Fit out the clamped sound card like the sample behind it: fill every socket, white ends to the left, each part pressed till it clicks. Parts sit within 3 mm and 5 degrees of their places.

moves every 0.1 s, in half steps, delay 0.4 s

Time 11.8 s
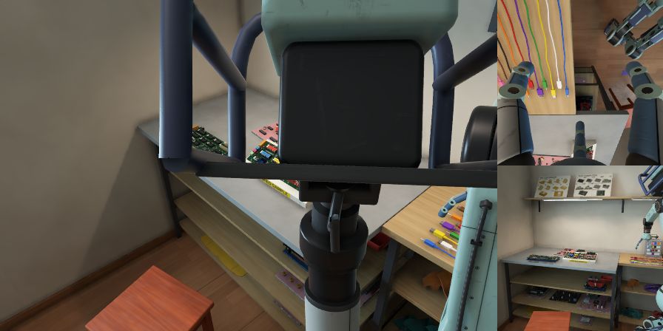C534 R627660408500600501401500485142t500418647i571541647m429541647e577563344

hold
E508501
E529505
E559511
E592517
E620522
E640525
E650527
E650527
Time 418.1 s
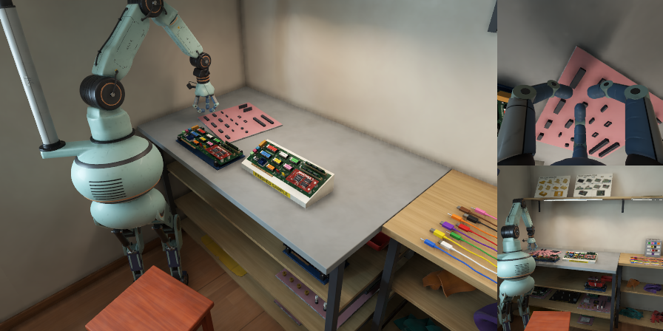C534 R439690657500600500586500550025t500479632i518510632m482510632e401559619

R500512500
R500508500
hold
hold
hold
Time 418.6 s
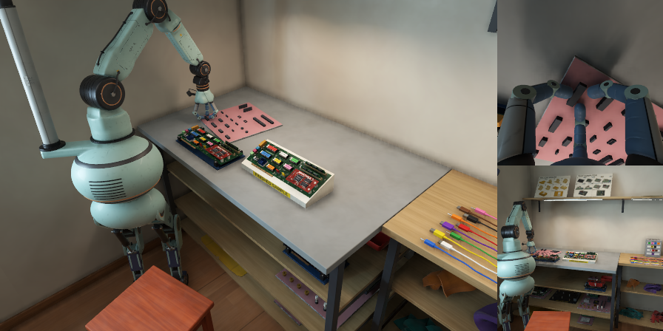C534 R438699658500600500586500550025t500479632i518510632m482510632e403565623

Rt500505500i496498500m504498500
hold
Ri496498500m504498500
Rt500498500i496497500m504497500
Rt500498500i496497500m500499500
Rt500504497i495497496m505497496
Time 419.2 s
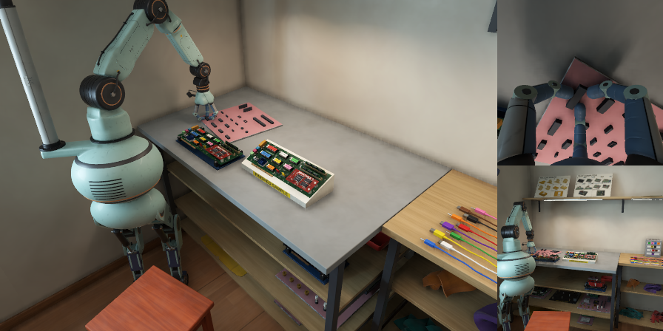C534 R438700658500600501586499550021t500482632i516509633m484509633e403565624

Rt500515491i484490485m517490485
Rt500522484i476485473m525485474
Rt500523482i477484474m523484475
Rt500524482i480483478m519483479
Rt500523482i480484477m520484478
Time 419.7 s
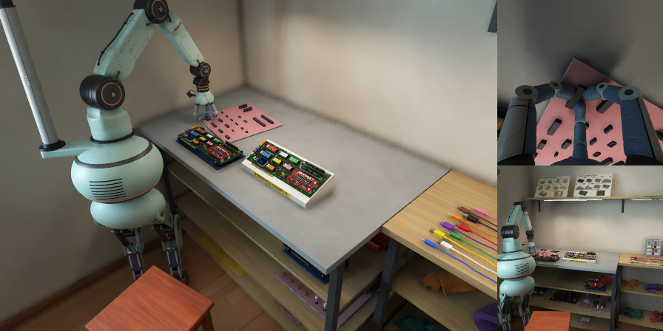C534 R438700659500600501586499550013t500483632i511508632m488507631e403565624

Rt500521484i481485479m519485480
Rt500519486i484486482m516486483
R501502498t500516488i487488486m512488487
R506502499t500514490i489489488m511490489
R518502496t500513491i490490490m509490491
R535502494500500500500t500512492i491491491m508491492
R552502491
R566502489
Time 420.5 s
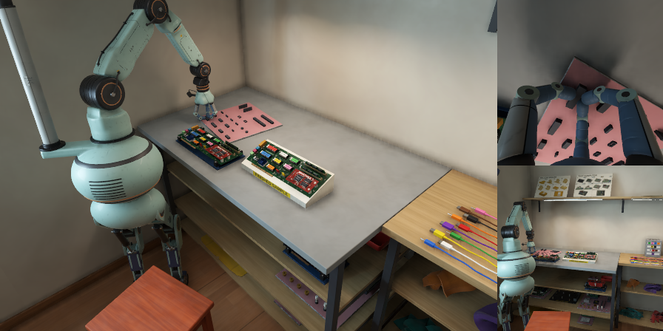C534 R438700658500600500586500550007t500484632i506508630m494508629e403565624

R571502488500500500500t500514491m509491491
R572502487i490491490
R575502486
R575502486
R575500486t500515490m510491490
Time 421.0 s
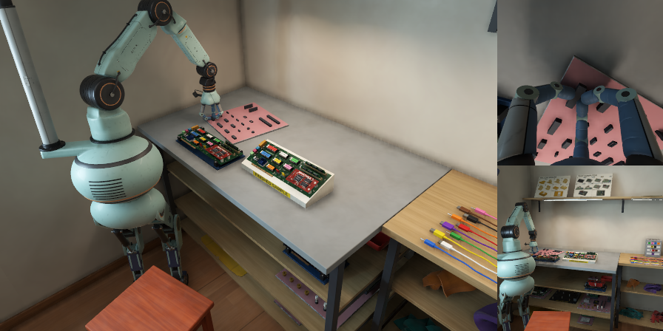C534 R447700657500600500586500550007t500483633i506507630m494507629e408568622

R575500486
R575502486
R574502485
R572502481
R570502477
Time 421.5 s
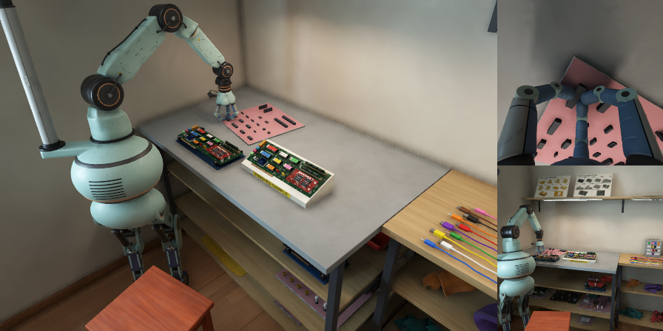C534 R465700653500600500587500550007t500483633i506507630m494507629e418573619

R562502471
R556502462
R553500452i489490489
R545502446
R543502440
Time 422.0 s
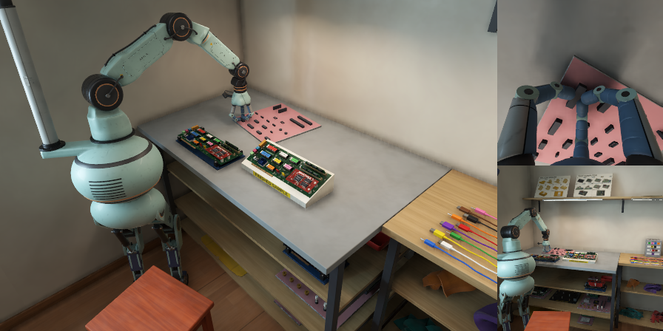C534 R483700649500600500586500550007t500483632i506507630m494507629e427581615

R539502437
R537500438
R537502438
R533502442i489491490
R528502449t500514490i489491490m508490491
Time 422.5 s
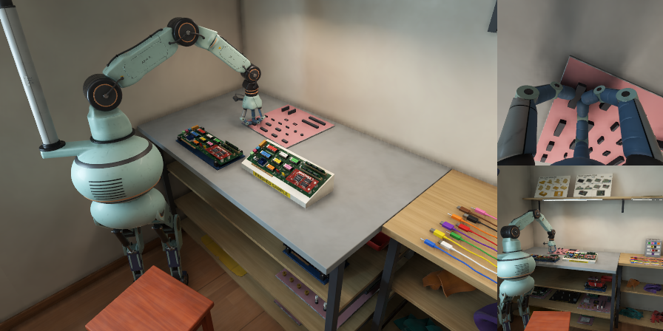C534 R496700636500600500586500550008t500483633i507507630m495508629e434584608

R522502464m507490491
R514502478t500514490i490492491m507490492
R507504488m506491492
hold
hold
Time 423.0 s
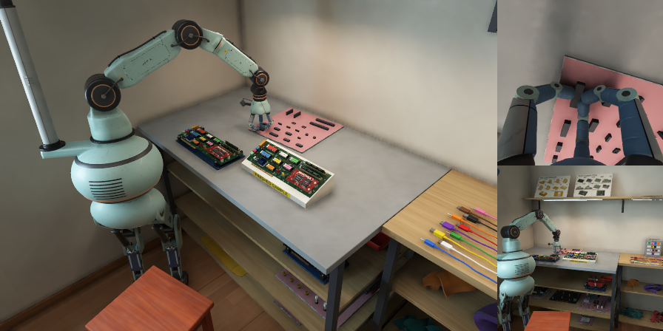C534 R504700622500600500586500551008t500483633i507507630m496508629e439585600

hold
hold
R500500500500500500500
hold
hold
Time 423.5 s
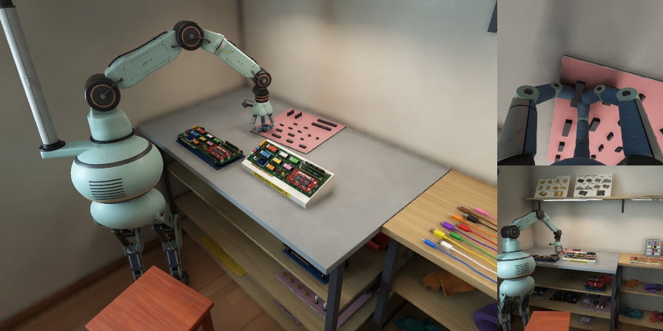C534 R506700619500600500586500551008t500483633i507507629m496508629e440585598

hold
Rt500509494i493495495m504494496
Rt500502499i499499499m501499499
R500502500502502501500t500498500i501501500m499501500
Rt500496500i503502500m497502500
Rt500494500i506503501m492503501
Ri507503502m489503503
Rt500497499i506502502m490501503
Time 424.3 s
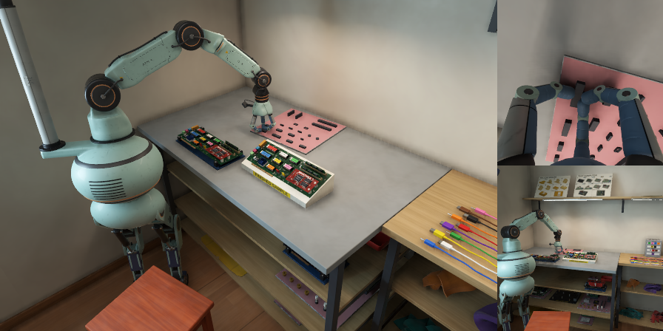C534 R506700619500600500586500551008t500483633i507507630m495508629e439585598

Ri504501501
Rt500501499i503500501m497499501
R500498500t500503500m498499501
R500492500m498499502
R500480500
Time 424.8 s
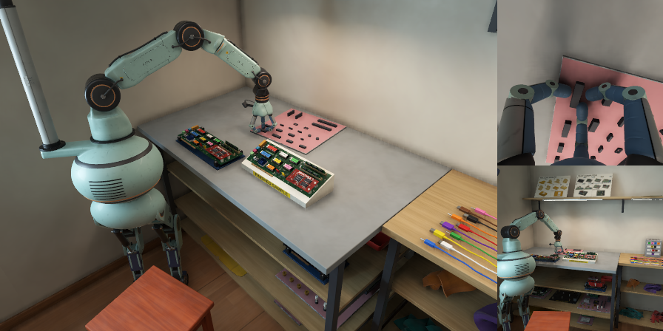C534 R506700619500600500586500550024t500477633i515510631m485512631e440585598

R501462498m499499501
R502446497m500500499
R512438491500494500500m501500499
R532444474500486500500
R555460453500476500500
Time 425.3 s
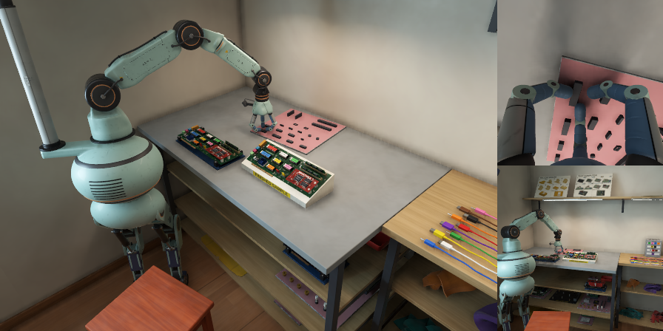C534 R506698619500600500586500550025t500479632i517510632m482511633e439584598

R574484438499468502500
R571504441499470502500
R549512462500480500500
R524510481501488498500
R509506492
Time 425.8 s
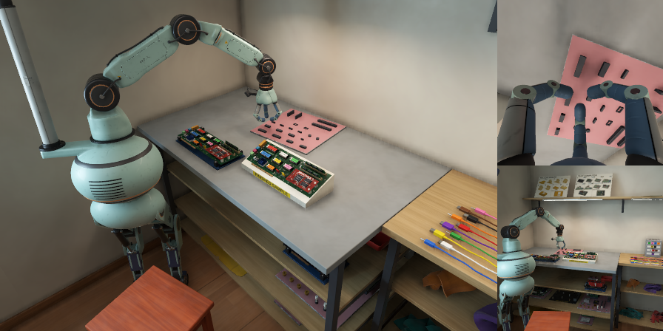C534 R513684613500600500581500559025t500479632i517510632m482510633e439579593

R504502498
hold
R500500500
hold
hold
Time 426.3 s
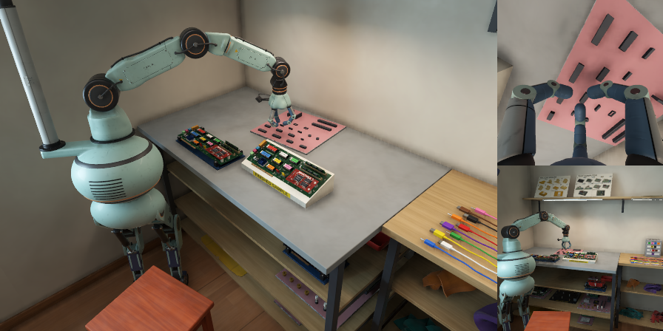C534 R524685603500600501569500572025t500479632i517510632m482510633e446589587

R496512499
R490524500
R487534500
R486540499
R488542499
R493538500
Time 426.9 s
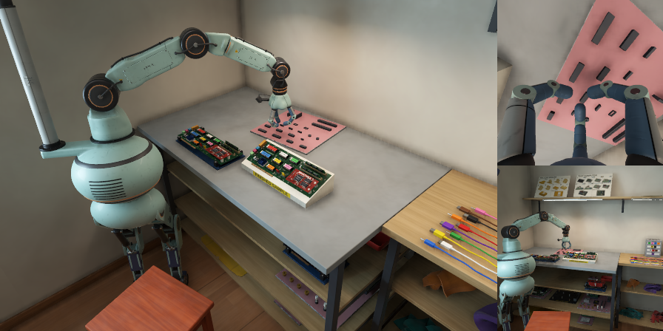C534 R524686603500600500570500572025t500479632i517510632m482510633e446589587

R496530499
R498520499
R500514500
R500508500
R500504500
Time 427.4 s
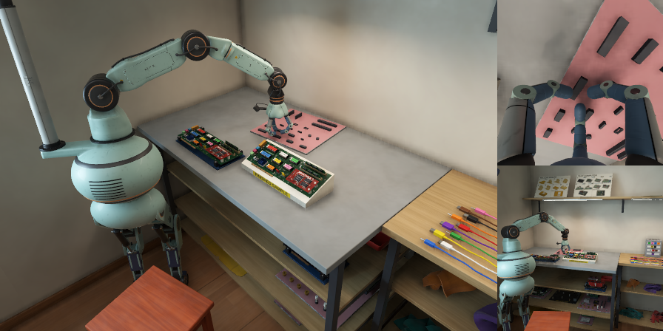C534 R521697603500600500570500572025t500479632i517510632m482510633e446592588

hold
hold
Rt500505500i496498500m504498500
hold
Rt500504500m504498500
